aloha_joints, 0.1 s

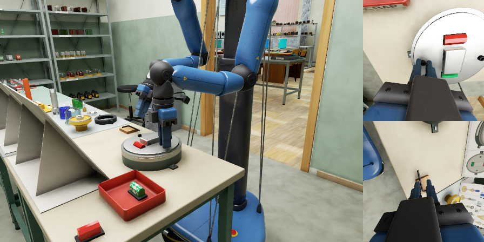R joints -4 -36 128 -4 -62 -82, 324 -211 83, 50 -3 -86, 86 -5 50, 17. L joints -18 7 97 0 -104 -1, 454 97 74, 0 0 -100, -33 -95 0, 15. Torso joints 731. Base. Camera 963 669 399, -68 -66 -31, -69 72 -2
[-0.314, 0.114, 1.693, -0.005, -1.811, -0.020, 0.16, -0.064, -0.633, 2.240, -0.067, -1.086, -1.437, 0.19, 0.731, 0.000, 0.000, 0.000]

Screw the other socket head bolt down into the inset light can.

[-0.301, 0.147, 1.655, 0.000, -1.800, -0.037, 0.16, -0.066, -0.638, 2.243, -0.069, -1.083, -1.435, 0.19, 0.731, 0.000, 0.000, -0.001]
